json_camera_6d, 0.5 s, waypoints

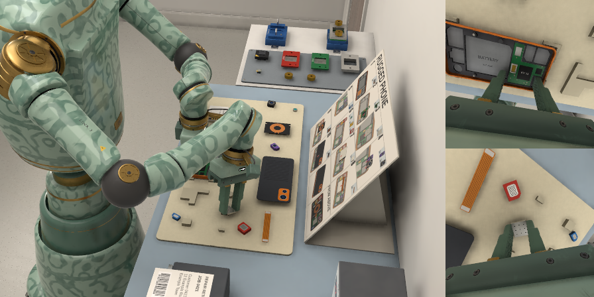R 16 132 1283, -11 91 41, -80 16 -58, 25. L -68 34 1408, 0 78 62, -16 61 -77, 49. Base. Camera 924, 0 -78 -62
{"right": {"position": [0.016, 0.132, 1.283], "rotation": [0.587, 0.390, -0.709, -0.801, 0.158, -0.577], "gripper": 0.025}, "left": {"position": [-0.068, 0.034, 1.408], "rotation": [0.988, 0.099, -0.122, -0.157, 0.612, -0.775], "gripper": 0.049}, "base": [0.000, 0.000, 0.000]}

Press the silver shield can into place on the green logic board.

{"right": {"position": [0.017, 0.133, 1.284], "rotation": [0.588, 0.390, -0.709, -0.801, 0.157, -0.578], "gripper": 0.021}, "left": {"position": [-0.068, 0.032, 1.406], "rotation": [0.988, 0.099, -0.122, -0.157, 0.612, -0.775], "gripper": 0.005}, "base": [0.000, 0.000, 0.000]}
